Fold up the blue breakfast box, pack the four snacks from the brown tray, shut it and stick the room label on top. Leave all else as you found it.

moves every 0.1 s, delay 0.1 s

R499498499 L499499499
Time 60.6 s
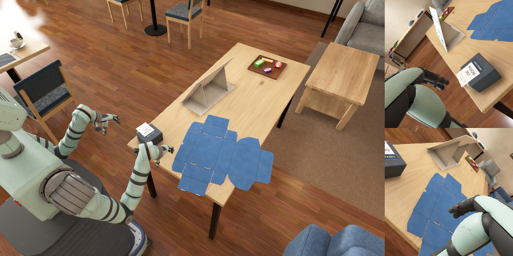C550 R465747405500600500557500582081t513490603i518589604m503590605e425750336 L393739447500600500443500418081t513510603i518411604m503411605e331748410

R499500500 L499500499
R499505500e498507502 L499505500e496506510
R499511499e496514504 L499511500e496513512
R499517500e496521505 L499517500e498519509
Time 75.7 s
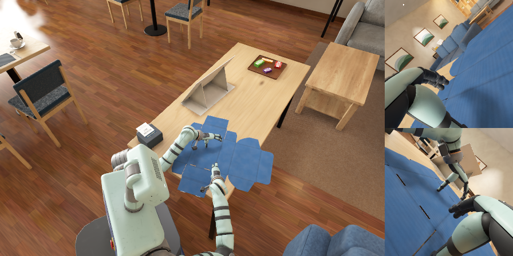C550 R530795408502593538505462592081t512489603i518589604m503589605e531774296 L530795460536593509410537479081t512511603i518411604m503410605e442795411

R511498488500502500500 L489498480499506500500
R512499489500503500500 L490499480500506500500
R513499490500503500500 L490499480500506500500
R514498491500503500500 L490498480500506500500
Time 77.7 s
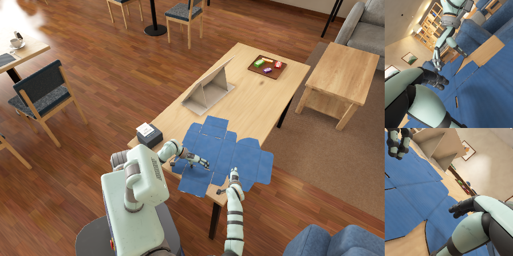C550 R554795403508593536519463591081t512489603i518589604m503589605e536769293 L508795419537593491410538522081t512511603i518411604m503410605e416800402

L495498491500504500500
R499497500 L496497494
R499495500 L499495497
R499493499 L500494499
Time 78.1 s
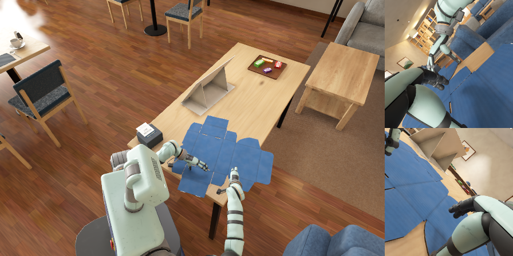C550 R554794403508593536519463591081t512489603i518589604m503589605e536769294 L507794416536593490411538526081t512511603i518411604m503410605e415800403

R499491499 L500491499
R499481499 L499481499e507497513
R500473499 L499473499e509495519
R500480499 L500481499e507496514
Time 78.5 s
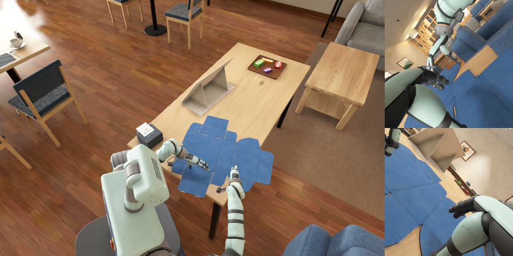C550 R554787403508593536519463591081t512489603i518589604m503589605e538766294 L507786416536593490411537526081t512511603i518411604m503410605e417798408

R499493499 L499493499e504498505
hold
R499498499
hold
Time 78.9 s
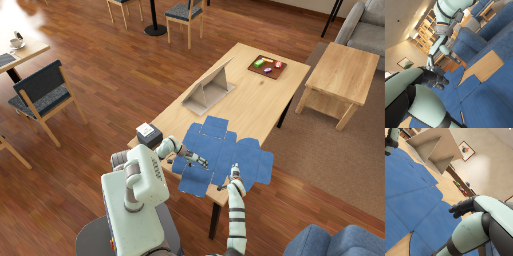C550 R554785403508593536519463591081t512489603i518589604m503589605e539766294 L507785416536593490411538526081t512511603i518411604m503410605e418798409

hold
L500499500
hold
R499499500
hold
R499498499
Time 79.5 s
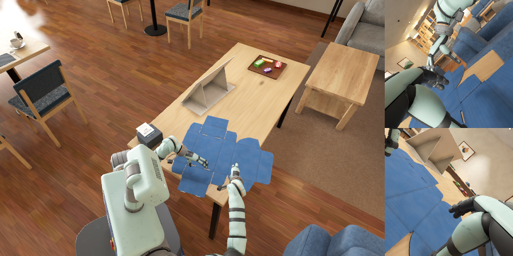C550 R554785403508593536519463591081t512489603i518589604m503589605e539766294 L507785417536593490411538526081t512511603i518411604m503410605e418798409

hold
R494498503501499500500 L505499509500497500500
R486499511501498500500 L515499526500492500500
R481500517500497500500 L521499537500489500500e524497509
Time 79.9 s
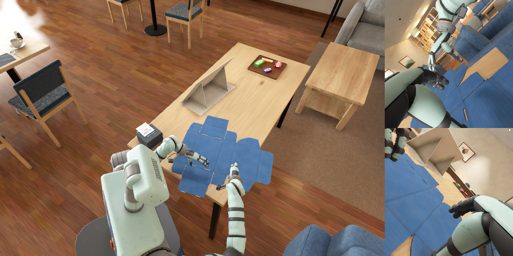C550 R551785406507593537518462591081t512489603i518589604m503589605e538766296 L510785422537593492410538521081t512511603i518411604m503410605e420797411

R479500519500496500500 L523499541500488500500e528497508
R478499518500496500500 L524499541500488500500e528495509
R478499517500496500500 L524499540501488500500e527494509
R478498517500496500500 L524498540502487500500e527493508
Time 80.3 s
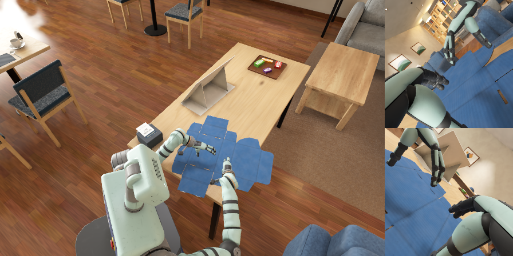C550 R542786415505593537512463592081t512489603i518589604m503589605e535765304 L521786441537593497407537505081t512511603i518411604m503410605e432795415

R479499517500496500500 L524499540501487500500e528492508
R478499517501496500500 L524499541501488500500e528490509
R478499517501496500500 L524499540501488500500
R479499518500497499500 L523498540502487499500
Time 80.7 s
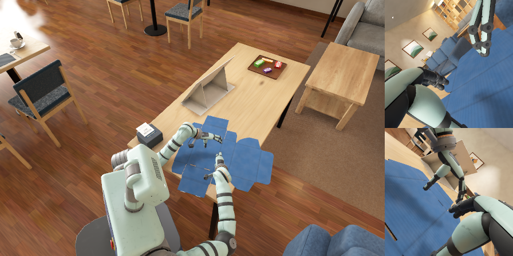C550 R531786424502593537506463593081t512489603i518589604m503589605e531765312 L534786462536593504408537486081t513511603i518411604m503410605e444791420

R479498518500497500500 L523498540502487499500
R480499516501496500500 L524498540501487500500
R482501513501497500500 L524498540501487500500
R487504509500498500500 L520502533502489500500
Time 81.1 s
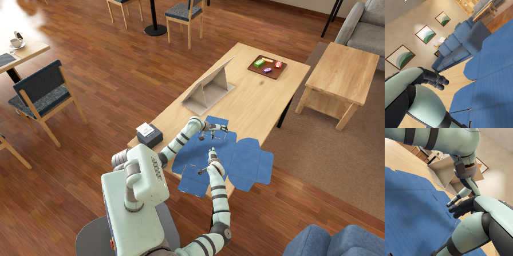C550 R523787432501593538502462593081t512489603i518589604m503589605e527763320 L545787480535593511412537469081t513511603i518411604m503410605e455783426

R494509503 L512509520502493500500
R498508499 L505510510
R499502498
L500499499
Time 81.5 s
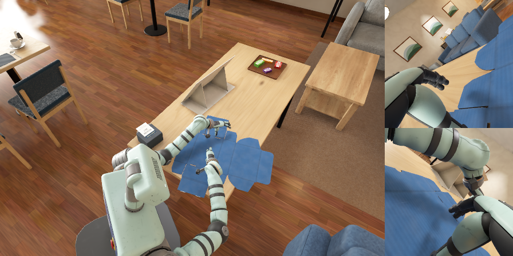C550 R522790432500593537501463593081t512489603i518589604m503589605e525764321 L547791484535593514414537466081t513511603i518411604m503410605e458780427

hold
hold
hold
R499505499 L499504499500499500500
R499511499 L500510499
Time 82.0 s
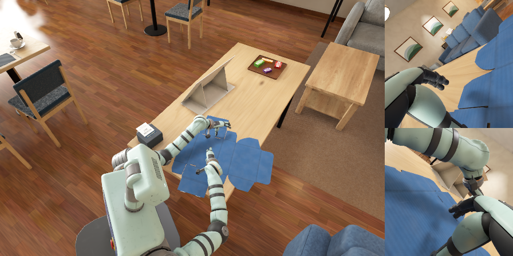C550 R522791432500593537501463593081t512489603i518589604m503589605e525764321 L547791484535593514414537466081t513511603i518411604m503410605e458780427

R500511499 L500510498
R500507498 L499507498
R499503498
Rt501500500
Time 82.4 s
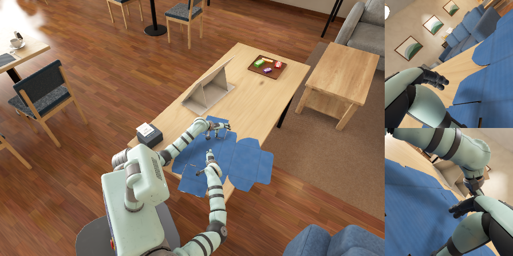C550 R522795432500593537501463593081t511490603i518589604m503589605e524765321 L547795484534593514414537465081t512510604i518411604m503410605e458781426

L500502500
hold
R501501498501500500500t503499500 L499502499
R502501495 L496502496500501499500t501501499
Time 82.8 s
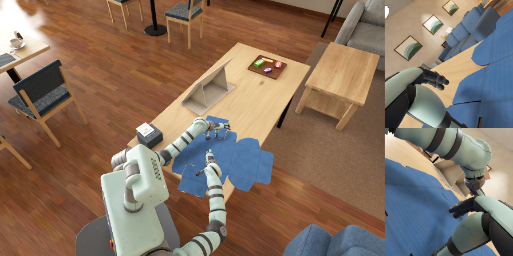C550 R522795432500593537501463593081t511490603i518589604m503589605e524765321 L547795484534593514414537465081t512510603i518411604m503410605e458781426

R502501491 L493502493e496507493
R502502489 L492502492t502504499
R503502488t501494498 L492502491t504507498
R503502487501501500500t501492497 L492502490500501499500t504509498
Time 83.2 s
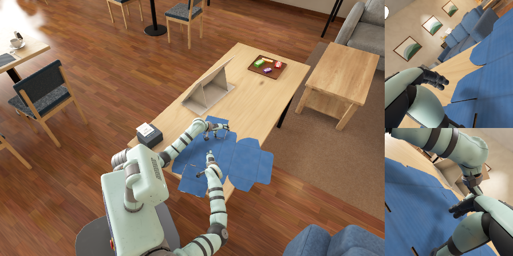C550 R523795429500593537501463593081t514495605i518589604m503589605e526767317 L545795482534593513414537466081t511506604i518411604m503410605e455784424

R502502487t500491496 L492502489500502499500
R502502486t499490496 L492502488500502500500t504508497
R501502487t500492496 L492502488500502500500t503508497
R501501491 L495502491
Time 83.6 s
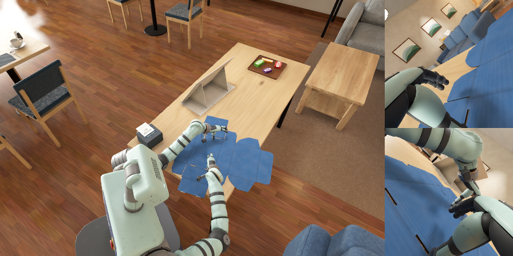C550 R524795423501593537502463593081t515490603i518589604m503589605e527770312 L541795477534593512412537469081t514511603i518411604m503410605e452787422

Rt499495497
Rt498496498
hold
R500499498t497497498 L499499499t502503499
R504490497 L500488502t503502499
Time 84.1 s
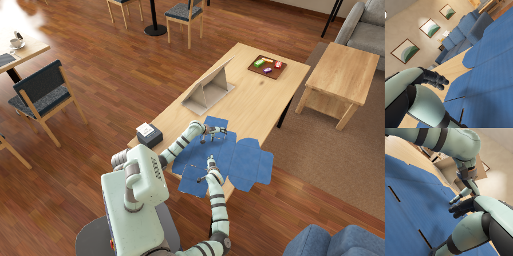C550 R524795423501593537502463593081t514488601i518589604m503589605e527770312 L541795476535593512412537469081t514513602i518411604m503410605e452787421

R510481496 L502478507
R518482494500501500500t499501502 L505484512498495503500t499498501
R525488492499503500500t500502503 L508496517496489507500t497496502
R532495491499504500500t501502502 L509502519496486509500
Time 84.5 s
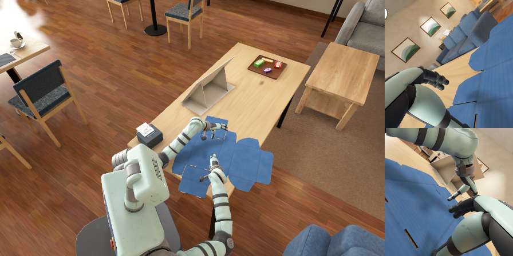C550 R530789421501593537503463593081t512487602i518589604m503589605e532766310 L542790481531594511413533463081t515513602i518411604m503410605e457782425

R535499491499504500500t501502501 L509504519496486509500
R536499490498504500500 L509504519495486509500t499499500
R533499490498504500500 L508503518496487509500
R520499493 L504501511498492506500
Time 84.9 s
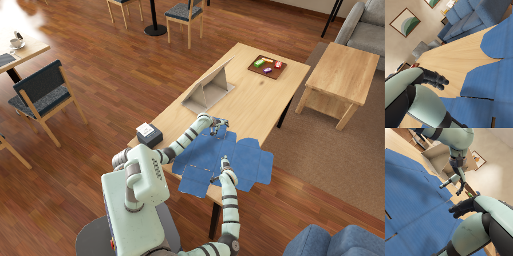C550 R546789417503594534509465593081t513489603i518589604m503589605e536762307 L546793490515599509419517444081t513510603i518411604m503410605e467772429

hold
hold
R499498499
hold
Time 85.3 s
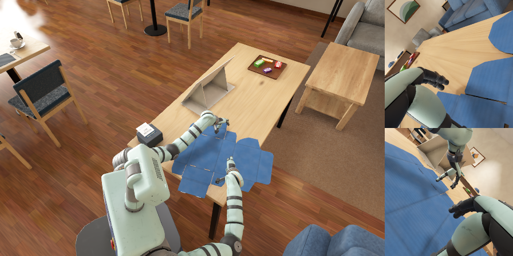C550 R549789416504594534510466593081t513489603i518589604m503589605e536762307 L547793492511599508421514440081t513510603i518411604m503410605e468770429

hold
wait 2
L499497498
hold
L500498498
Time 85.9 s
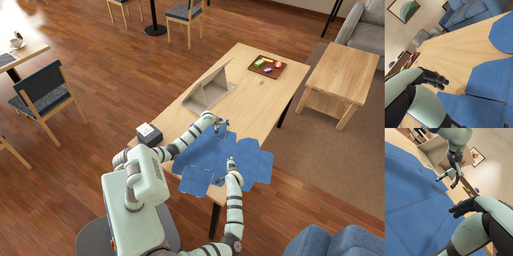C550 R549789416504594534510466593081t513489603i518589604m503589605e536762307 L547793492511599508421514440081t513510603i518411604m503410605e468770429

hold
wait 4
Lt502499501i500499500
Lt522485502i501491497m500495499
Lt545460494i502481489m500484496
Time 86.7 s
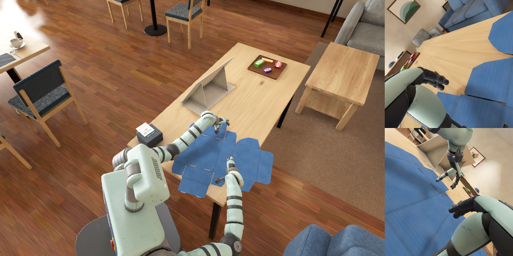C550 R549789416504594534510466593081t513489603i518589604m503589605e536762307 L547793491511599508421514440081t519508604i518408603m503409605e468770429

Lt547436478i503475483m500474491
Lt522425463i503479483m500469484
Lt493438465m500481488
Lm501489491
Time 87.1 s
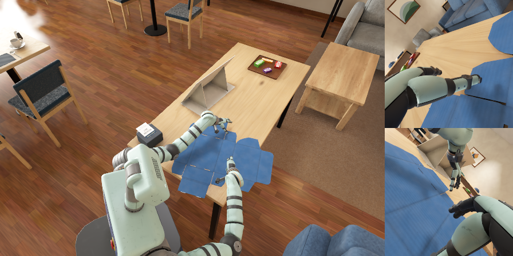C550 R549790416504594534510466593081t513489603i518589604m503589605e536762307 L547793491511599508421514440037t564429571i521383585m503377591e468770429

Lt486486493i501498497m501496495
Lt494499503i501504504m500512509
Lt493507510i502512511m500555518
Lt487513513i502522517m500587493
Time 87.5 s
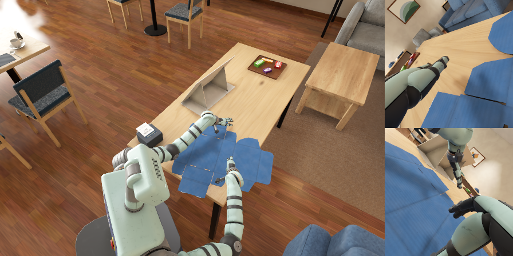C550 R549790416504594534510466593081t513489603i518589604m503589605e536762307 L547793491511599508421514440022t550417567i523383585m504381595e468770429

Lt480514510m501575457
Lt482511506m500539452
Lt490506502i500508503
Lt496503500i500505502
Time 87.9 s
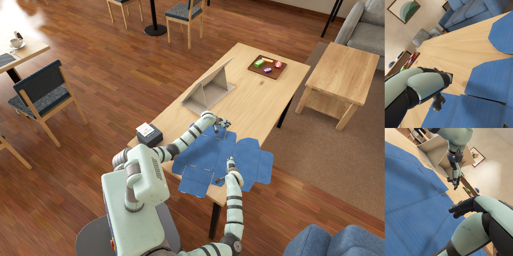C550 R549790416504594534510466593081t513489603i518589604m503589605e536762307 L547793491511599508421514440000t529431579i524403600m504467561e468770429

Lt500503500m500499495
Lm500499496
Le496498507
Le491496513
